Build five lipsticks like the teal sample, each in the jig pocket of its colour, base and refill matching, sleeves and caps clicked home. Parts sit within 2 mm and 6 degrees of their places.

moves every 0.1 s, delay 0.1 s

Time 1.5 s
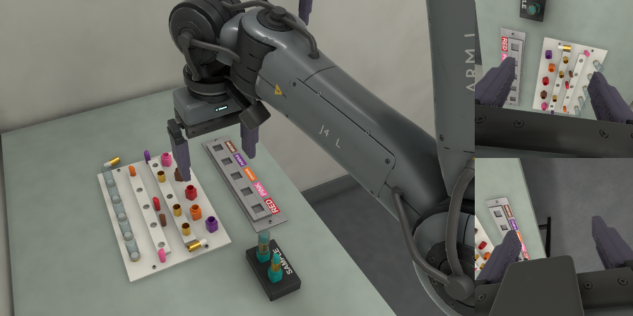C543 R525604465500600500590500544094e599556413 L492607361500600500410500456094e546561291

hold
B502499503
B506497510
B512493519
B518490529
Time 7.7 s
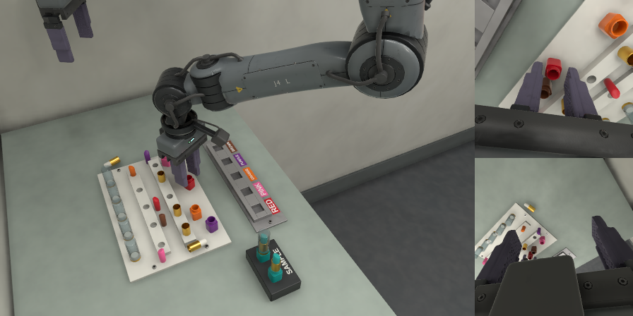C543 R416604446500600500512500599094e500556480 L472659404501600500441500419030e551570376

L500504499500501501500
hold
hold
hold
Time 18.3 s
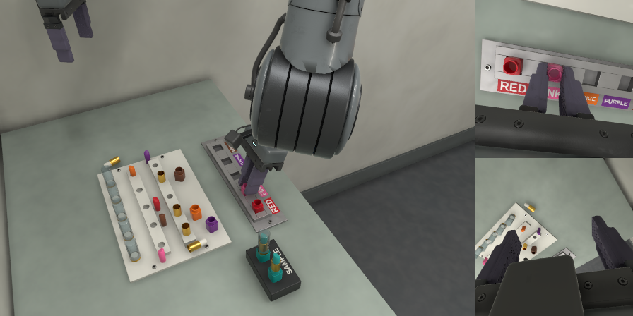C543 R416604446500600500512500599094e500556480 L504661398471595487458500591020e516559332

hold
hold
hold
L498489499
L494479497501500499500
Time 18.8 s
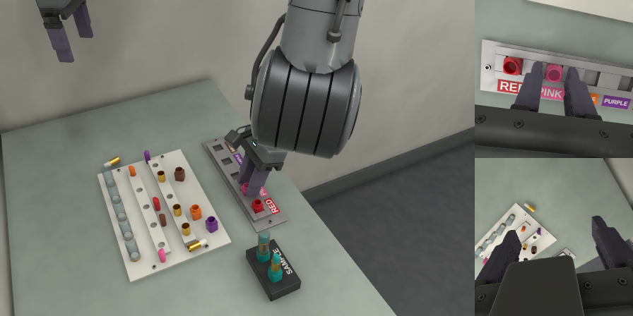C543 R416604446500600500512500599094e500556480 L504660398471595487458500591030e516559332

L484483492503499495500e512487478
L476492487504499492500e524487477
L472496483504499491500e524491483
L471498483505499491500e519497493
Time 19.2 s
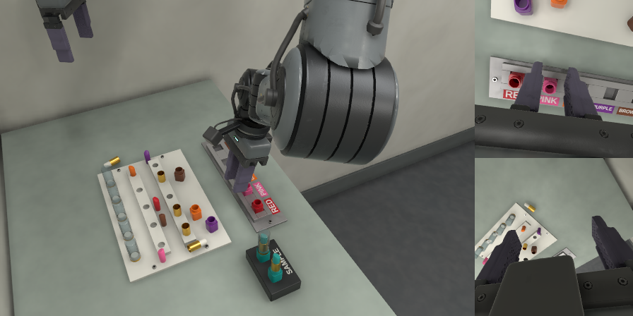C543 R416604446500600500512500599094e500556480 L496654394479597490457500590030e520554324

L471500482505499490500e514502501
L471500481505499490500e507506508
L473499483504499491500
L477499486503499492500
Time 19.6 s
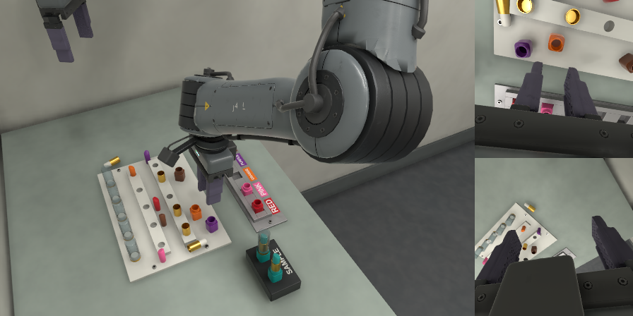C543 R416604446500600500512500599094e500556480 L483654387493600498455499589030e526554324

L485500491502499494500
L493500496
hold
hold
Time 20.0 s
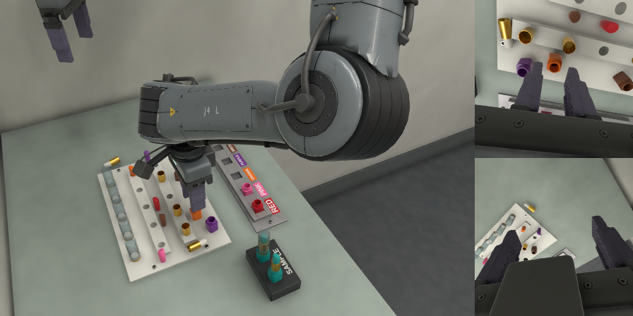C543 R416604446500600500512500599094e500556480 L478654383500600500454500589030e524556327

hold
L500509500
L500518500
L500518501
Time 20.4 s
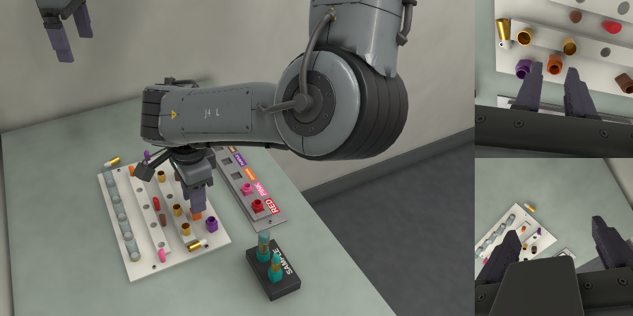C543 R416604446500600500512500599094e500556480 L478656383500600500454500589030e523556327

L500514500500500501470
L500509500
L500505500
hold
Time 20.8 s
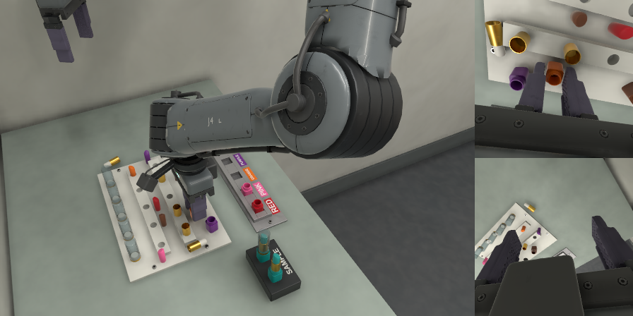C543 R417604446500600500512500599094e500556480 L478662383500600500454500589020e523557329

hold
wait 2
L506492507499501500500
L512484516
L522487529497501501500
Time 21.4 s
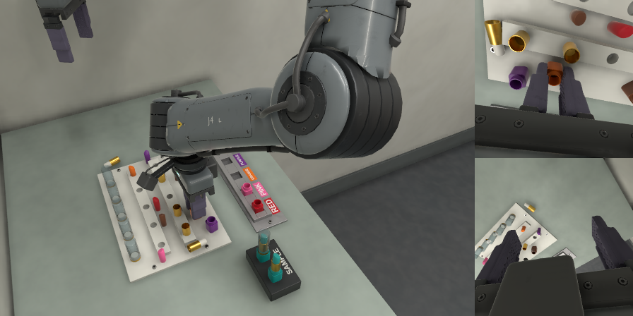C543 R416604446500600500512500599094e500556480 L479660385500600499455501589019e523557329

L529494539495502502500
L533499545494502502500
L532501543495501502500
L524503532496501501500
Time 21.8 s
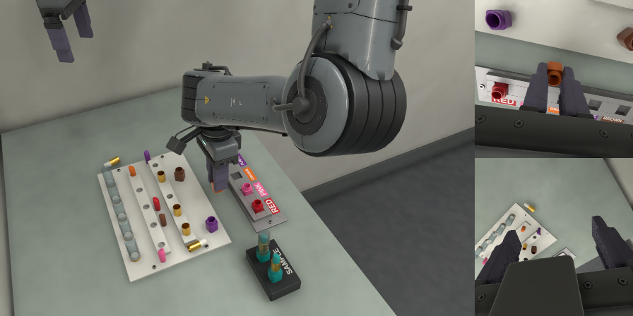C543 R417604446500600500512500599094e500556480 L491657400497600493457505590019e526561335

L515504519
L507503508
L502501502500500500500
hold
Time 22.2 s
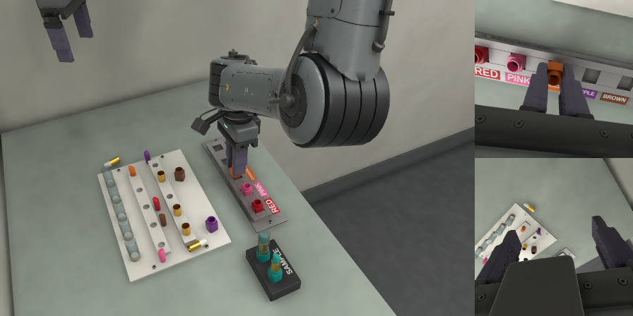C543 R416604446500600500512500599094e500556480 L498658410496599489457508590019e525564341

hold
L500501500
L500502500
L500503501
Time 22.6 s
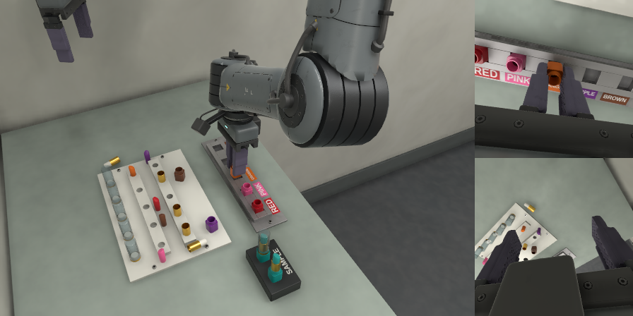C543 R416604446500600500512500599094e500556480 L498659410496599489457508590019e525564341

L501503503
L502502504
L501502502501500500500
L500503501503500499500
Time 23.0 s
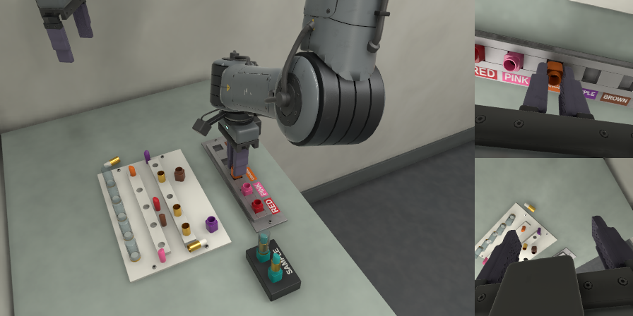C543 R416604446500600500512500599094e500556480 L499660411496599489457509590019e524565342

L500504500505500498500
L500504500506500498500
L500503500506500498500
L499503499505500499500
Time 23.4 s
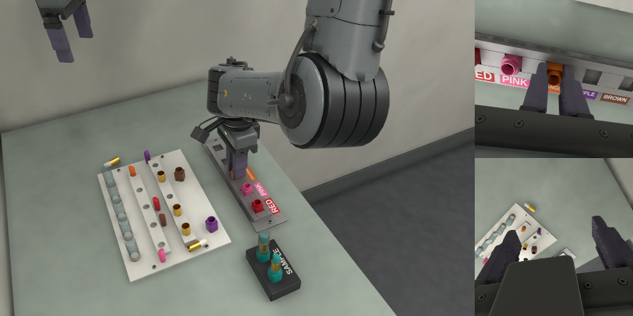C543 R416604446500600500512500599094e500556480 L499661410499600496458503591019e525564340

L499502499503500499500
hold
L500500500
hold
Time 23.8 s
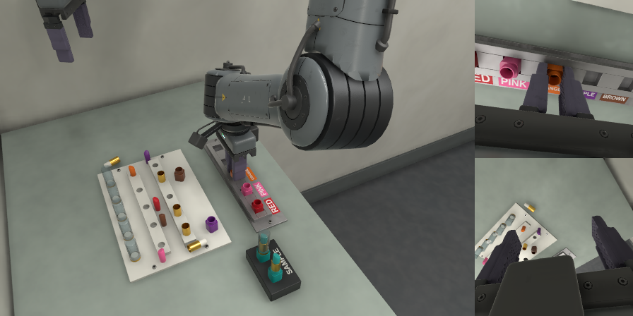C543 R416604446500600500512500599094e500556480 L498662410500600500458500591019e525563338

L500500500500500500511
hold
hold
hold
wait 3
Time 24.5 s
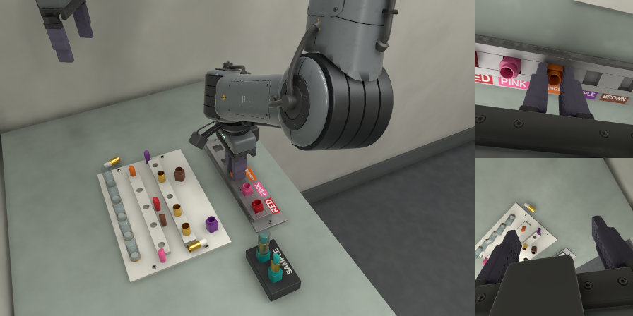C543 R416604446500600500512500599094e500556480 L498662410500600500458500591021e525563338

hold
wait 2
L500488500
L500477499
L497479490500498500500
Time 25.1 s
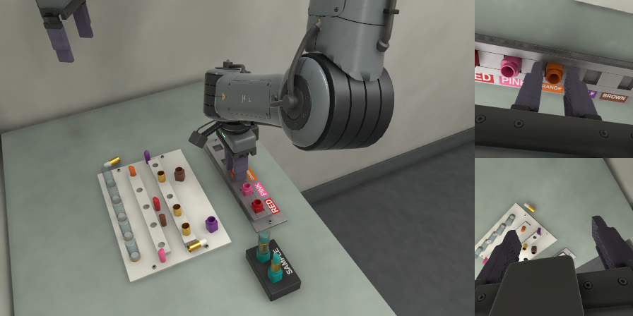C543 R416604446500600500512500599094e500556480 L498660410500600500458500591030e526563338

L493488480500496500500e511495488
L488494464500494500500e510490481
L483498450500491500500
L480500442499490500500
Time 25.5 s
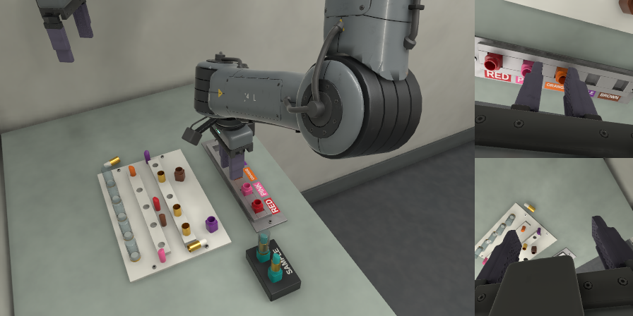C543 R417604446500600500512500599094e500556480 L495653401500600500453500588030e530560332

L481501445499491500500
L486500459500493500500
L491500474500495500500
L496500489
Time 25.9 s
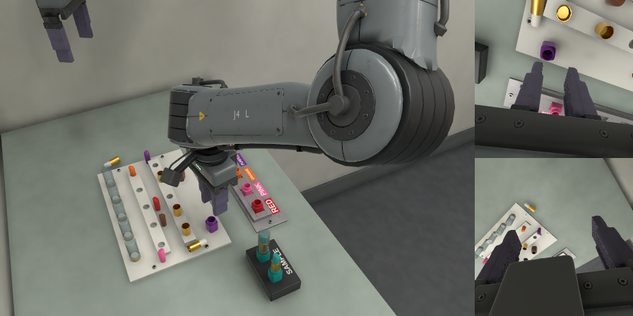C543 R416604446500600500512500599094e500556480 L487653379500600500441500581030e530552321

L498500497
hold
hold
L500509500
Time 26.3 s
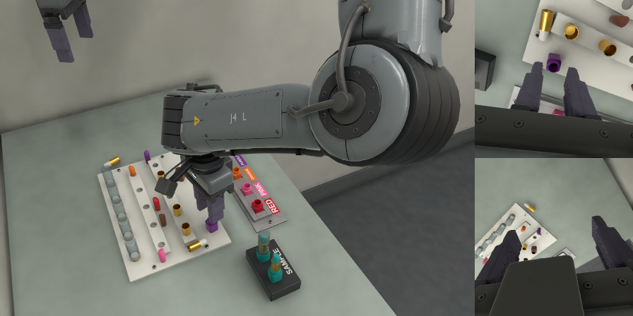C543 R416604446500600500512500599094e500556480 L486653376500600500440500580030e530551320

L500518500
L500519501
L500515500500500500470
L500509500
